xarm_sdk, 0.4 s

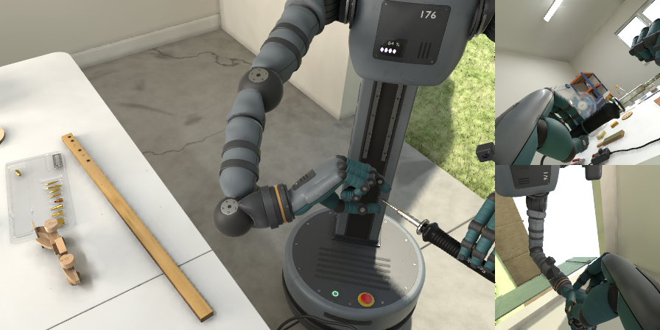R 488 -33 216, -5 94 -34, -52 27 81, 9, tips 15 30 124, 15 64 126, 7 43 74, -10 41 65, -22 40 59. L 576 96 219, 69 -44 -57, -45 37 -82, 15, tips 14 -31 124, 21 -61 125, 4 -61 125, -13 -60 121, -28 -57 109. Camera 1064 -104 771, -73 -17 -67, -22 98 0
right.set_servo_cartesian([488.1, -33.1, 215.8, 112.8, 28.3, -165.4])
right.set_gripper_position(81)
right.move_thumb(15.2, 29.5, 124.4)
right.move_index(15.1, 64.0, 125.6)
right.move_middle(6.6, 43.3, 74.0)
right.move_ring(-9.7, 41.0, 64.8)
right.move_little(-21.7, 39.6, 59.0)
left.set_servo_cartesian([575.8, 96.1, 218.7, -125.1, 3.3, -124.6])
left.set_gripper_position(136)
left.move_thumb(14.4, -30.7, 124.0)
left.move_index(21.0, -61.1, 125.4)
left.move_middle(3.6, -61.0, 125.4)
left.move_ring(-12.7, -59.9, 121.5)
left.move_little(-27.7, -57.4, 109.3)

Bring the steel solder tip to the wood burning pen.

right.set_servo_cartesian([482.4, -49.0, 219.4, 112.8, 28.5, -165.4])
right.set_gripper_position(83)
right.move_thumb(15.2, 29.1, 124.3)
right.move_index(15.4, 64.6, 126.2)
right.move_middle(6.5, 43.3, 74.1)
right.move_ring(-9.7, 40.6, 65.4)
right.move_little(-21.6, 39.7, 58.9)
left.set_servo_cartesian([575.6, 95.8, 219.0, -125.1, 3.2, -124.6])
left.set_gripper_position(7)
left.move_thumb(16.1, -50.7, 117.0)
left.move_index(20.3, -50.2, 121.7)
left.move_middle(3.5, -55.0, 122.6)
left.move_ring(-12.3, -58.0, 121.1)
